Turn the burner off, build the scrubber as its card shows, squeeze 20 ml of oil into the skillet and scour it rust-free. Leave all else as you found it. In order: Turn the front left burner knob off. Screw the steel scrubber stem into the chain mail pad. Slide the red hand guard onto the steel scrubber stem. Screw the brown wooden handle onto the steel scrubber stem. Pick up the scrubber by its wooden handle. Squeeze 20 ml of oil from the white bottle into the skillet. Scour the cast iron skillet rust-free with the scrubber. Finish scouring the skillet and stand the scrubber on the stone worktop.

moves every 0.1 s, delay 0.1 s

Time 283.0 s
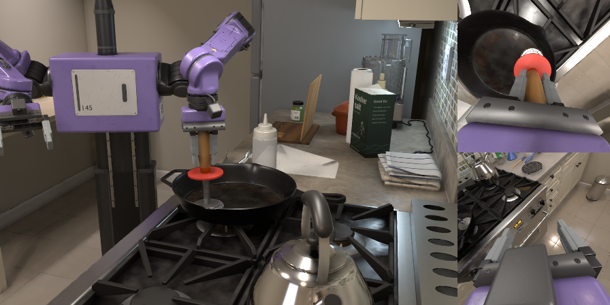C518 R385579503538549421410500456094e307507588 L486589506501600498401501484031e507518586

L507504573
L526505569
L541505561
L555505548
L555505533
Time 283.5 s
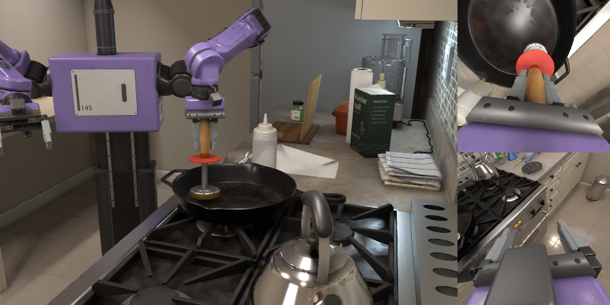C518 R385579503538548421410500456094e307507588 L488588534499600498401499484030e522517610

L540506518
hold
hold
L503505501
hold
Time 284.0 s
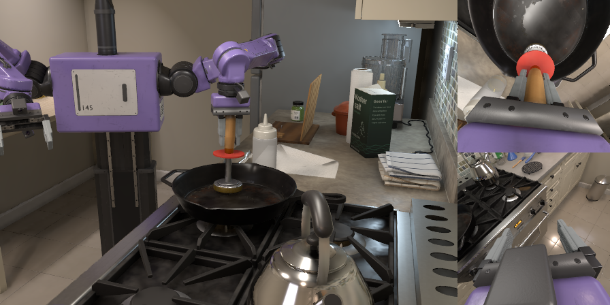C518 R385579503538549421410500456094e307507588 L502588542498600499401498484030e534534620

hold
hold
hold
hold
L511505499
